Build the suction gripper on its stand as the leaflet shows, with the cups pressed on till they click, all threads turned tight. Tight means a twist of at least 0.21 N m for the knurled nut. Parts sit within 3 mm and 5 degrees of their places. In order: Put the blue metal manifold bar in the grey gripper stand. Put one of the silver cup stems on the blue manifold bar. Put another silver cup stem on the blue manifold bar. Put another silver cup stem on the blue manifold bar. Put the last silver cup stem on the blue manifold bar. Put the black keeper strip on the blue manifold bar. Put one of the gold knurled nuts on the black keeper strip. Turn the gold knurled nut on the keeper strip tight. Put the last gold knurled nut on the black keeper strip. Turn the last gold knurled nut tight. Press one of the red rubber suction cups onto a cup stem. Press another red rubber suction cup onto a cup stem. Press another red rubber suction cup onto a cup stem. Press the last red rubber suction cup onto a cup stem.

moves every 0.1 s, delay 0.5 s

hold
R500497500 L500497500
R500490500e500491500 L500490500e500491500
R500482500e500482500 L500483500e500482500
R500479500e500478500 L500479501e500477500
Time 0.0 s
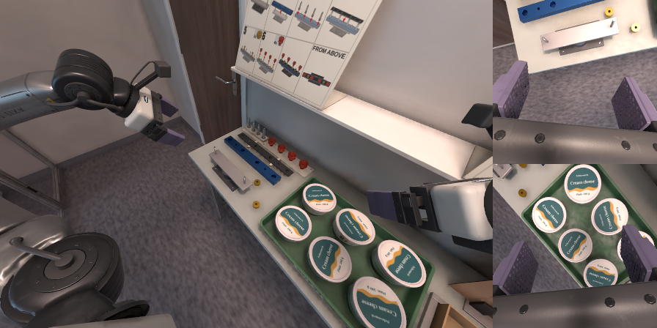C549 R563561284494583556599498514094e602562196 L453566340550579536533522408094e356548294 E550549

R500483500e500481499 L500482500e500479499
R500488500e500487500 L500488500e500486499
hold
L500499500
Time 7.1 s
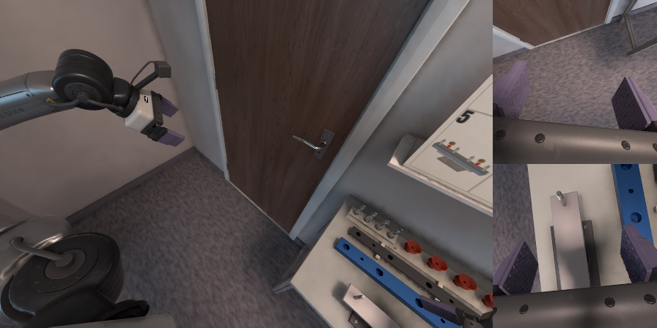C549 R591623242451571550571500570094e603584137 L453566340550579536533522408094e356547293 E550549

hold
E489499
E465496
E433493
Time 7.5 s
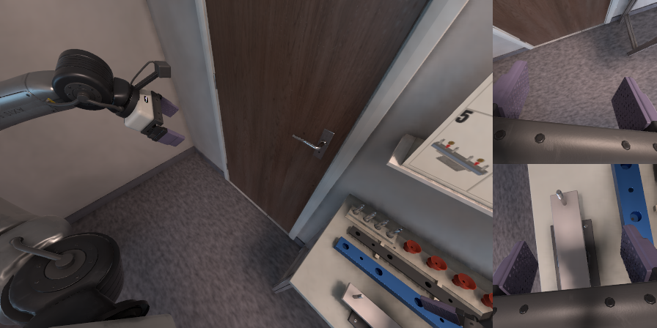C549 R591623242451571550571500570094e603584138 L453567340550579536533522408094e356547293 E550549

E400490
E373487
E354485
E345484
E347484
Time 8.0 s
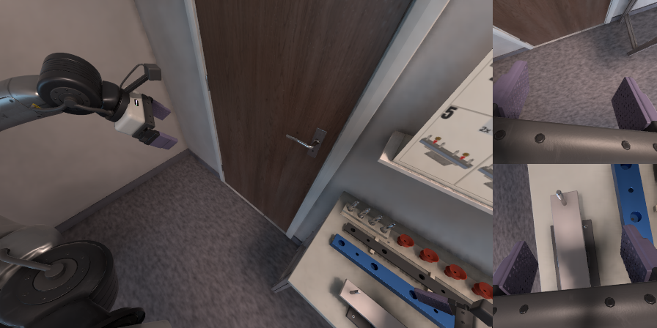C549 R590623248447571547566500575094e609584145 L445567336547579540539522411094e352548283 E546549

E361486
E385488
E418492
E453495
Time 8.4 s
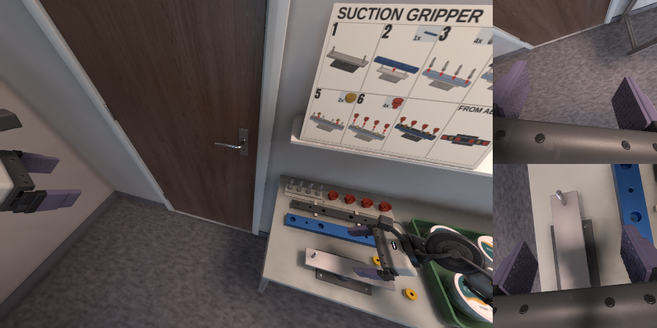C546 R569624291431571514519500598094e637585211 L399568294521579558579522442094e345549201 E516546

hold
hold
hold
hold
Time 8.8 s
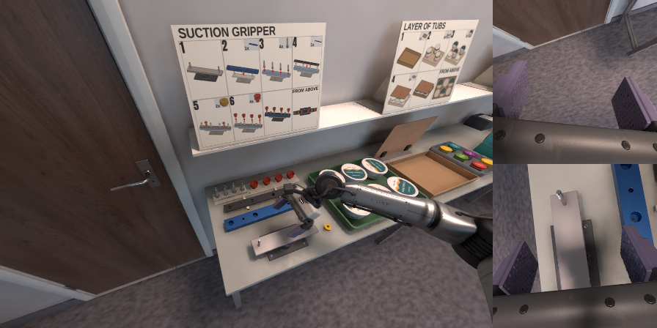C542 R524625318434571474463500593094e625586288 L380569229486579560597522495094e386550121 E483542

hold
hold
R497493508
R493486517
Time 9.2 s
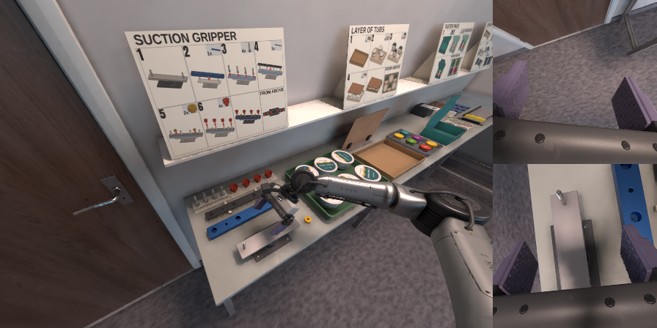C542 R514626320438571467452500588094e617587302 L381569215479579558597522506094e399550109 E476542

R491483520500499500500
R492485519
R492485518
R493486517
R495491511
R498497504500500500500
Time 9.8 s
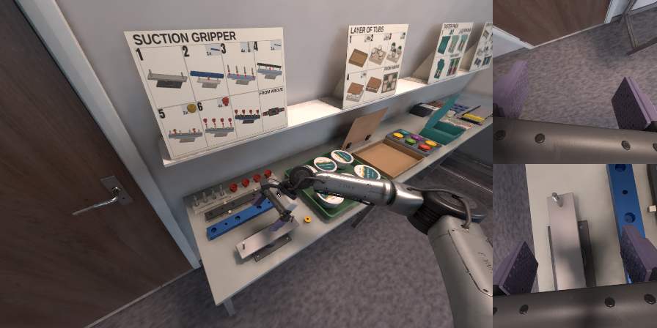C542 R513623323438571466452500588094e615586304 L381569215479579558597522506094e399550109 E476542

R500500500
hold
R499501501500500500474
R497509503
